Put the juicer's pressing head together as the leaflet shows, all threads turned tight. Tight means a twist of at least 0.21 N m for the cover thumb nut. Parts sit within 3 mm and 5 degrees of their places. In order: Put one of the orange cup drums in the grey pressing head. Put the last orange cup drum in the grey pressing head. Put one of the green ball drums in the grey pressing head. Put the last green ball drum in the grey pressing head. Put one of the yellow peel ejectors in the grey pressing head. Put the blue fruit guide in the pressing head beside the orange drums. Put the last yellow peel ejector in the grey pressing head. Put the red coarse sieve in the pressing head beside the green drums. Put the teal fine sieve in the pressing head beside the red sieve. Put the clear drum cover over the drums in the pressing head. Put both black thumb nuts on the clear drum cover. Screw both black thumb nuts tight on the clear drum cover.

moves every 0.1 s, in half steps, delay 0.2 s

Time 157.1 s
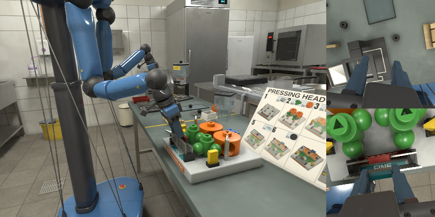C516 R513578421532594511531501405039e425531454 L490546597531594514492517402042e408531561

R500510500
hold
hold
hold
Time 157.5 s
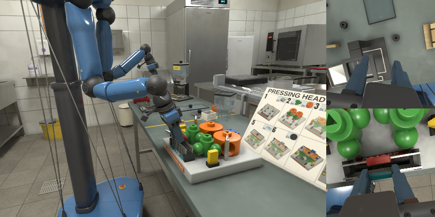C516 R513581421533594511531501405039e425531454 L490546597531594514492517402042e408531561

R500504500500500500511
hold
hold
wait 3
R496488500
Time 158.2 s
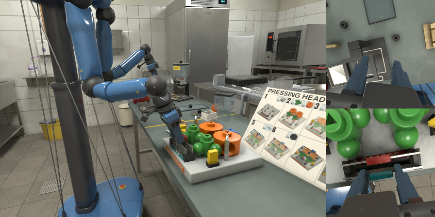C516 R513582421533594511531501405050e425531454 L490546597531594514492517402042e408531561

R488472498
R490454508496500500500
R497438528490500500497
R506434552486498500500
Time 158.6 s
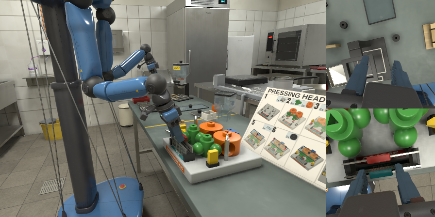C516 R512578421533594511531500405050e423531455 L490546597531594514492517402042e408531561

R517444573486496500500
R525460587488494500500
R529476597494494498500
R528488601500492498500
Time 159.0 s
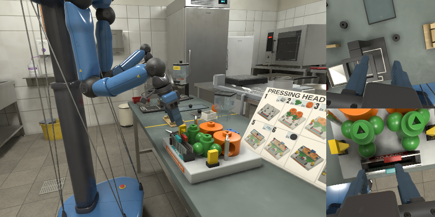C516 R514565434533594501533490406047e422531456 L490546597531594514492517402042e408531561

R528496601502492498500
R527500595504494500500
R523502587504494500500
R520500569502494498500
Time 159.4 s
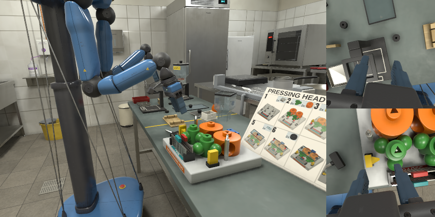C516 R520562456534594502537488408047e425531457 L490546597531594514492517402042e408531561

R512500546
R507498526502498500500
R504500510
hold
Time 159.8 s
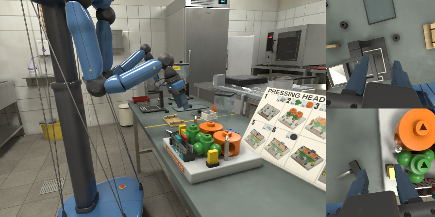C516 R524562469534594503540489409047e428531458 L490546597531594514492517402042e408531561

hold
hold
B502502502
B507511509
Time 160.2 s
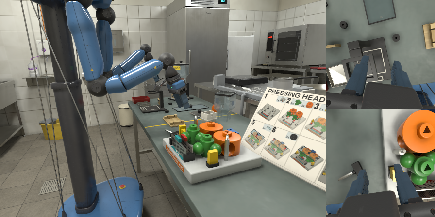C516 R524563469534594504540489409047e428531458 L490546597531594514492517402042e408531561

B513523518
B519535527
B524543534
B527550539
